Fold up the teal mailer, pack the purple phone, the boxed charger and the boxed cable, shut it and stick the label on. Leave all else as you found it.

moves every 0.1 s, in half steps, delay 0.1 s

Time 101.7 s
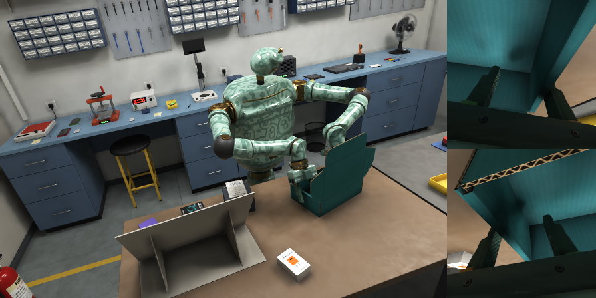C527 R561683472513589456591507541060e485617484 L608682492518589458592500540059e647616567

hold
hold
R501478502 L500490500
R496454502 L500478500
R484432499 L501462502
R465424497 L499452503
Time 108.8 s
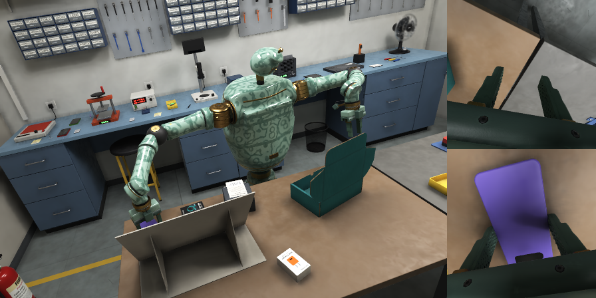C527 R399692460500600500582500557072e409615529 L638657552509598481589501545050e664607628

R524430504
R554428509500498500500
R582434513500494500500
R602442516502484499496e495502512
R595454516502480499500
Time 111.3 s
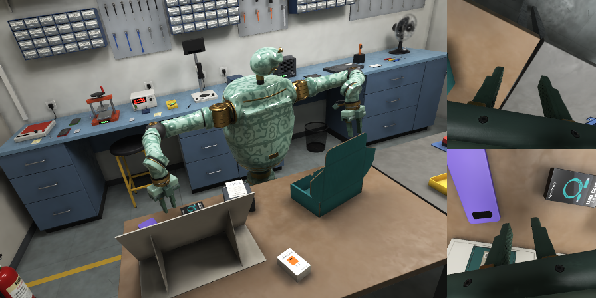C527 R422669464500600500575500566028e406614534 L638657552509598481589501545050e664607628

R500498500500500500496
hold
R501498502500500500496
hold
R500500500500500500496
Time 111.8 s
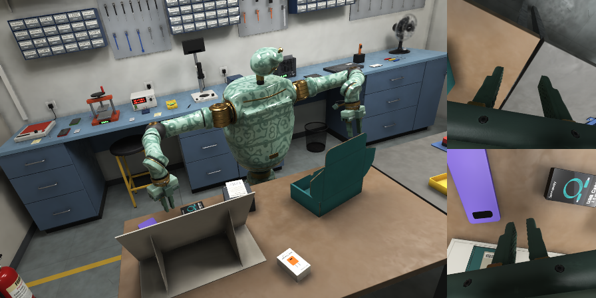C527 R422669464500600500575500566016e406614534 L638657552509598481589501545050e664607628

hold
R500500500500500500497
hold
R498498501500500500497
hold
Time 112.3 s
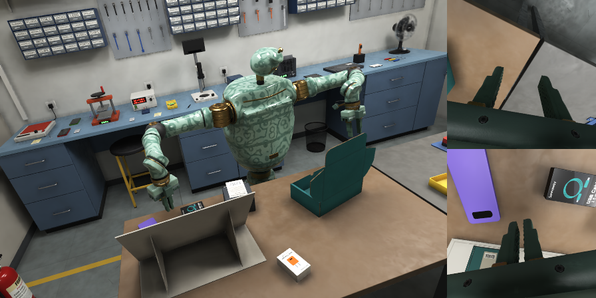C527 R422669464500600500575500566008e406614534 L638657552509598481589501545050e664607628

R498500501500500500540
R483506497500502500540
R460514495500506500540
R430526490500510500540
R411536486500512500540
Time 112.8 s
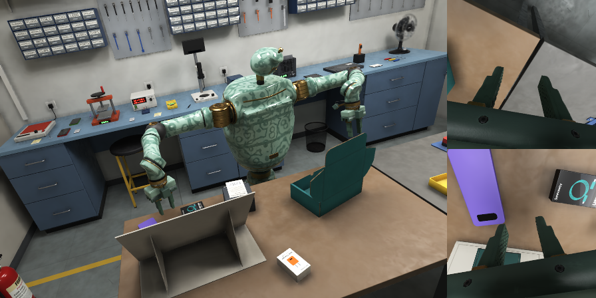C527 R418670463500600500576500565040e406614534 L638657552509598481589501545050e664607628

R412540485500510500540
R429542488498508501540
R456538493498506501540
R483528497498502501537
R497514499
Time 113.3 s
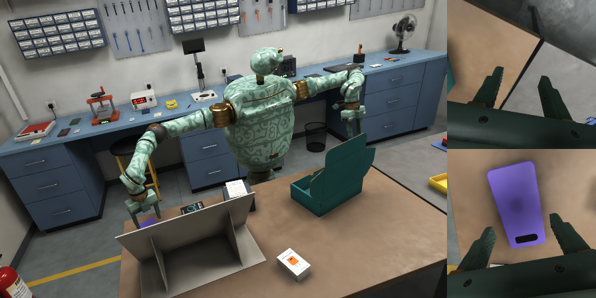C527 R398681460500600501581499558080e408614530 L638657552509598481589501545050e664607628

hold
hold
hold
hold
R500506500
R501516502500500500494
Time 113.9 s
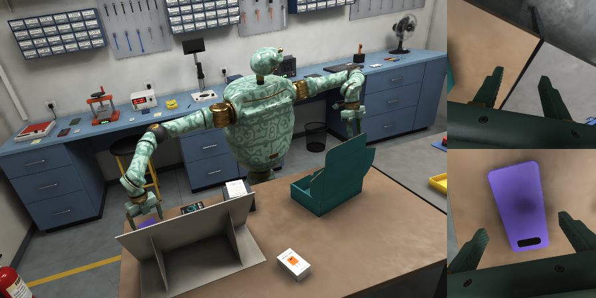C527 R398683460500600500581500558100e408614530 L638657552509598481589501545050e664607628

R503528501
R503536501500500500493
R500532500
R500522500500500500492
R500518500
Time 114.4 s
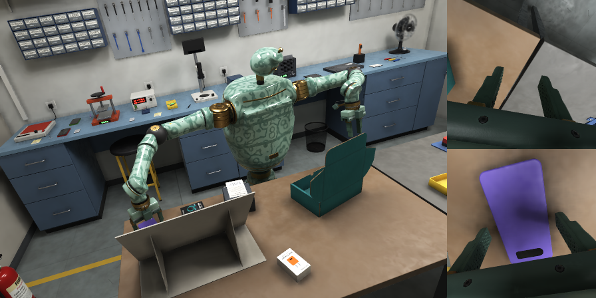C527 R398691460500600500581500558084e409615529 L638657552509598481589501545050e664607628

R500516500
hold
R501504502
hold
R501504502500500500492
hold
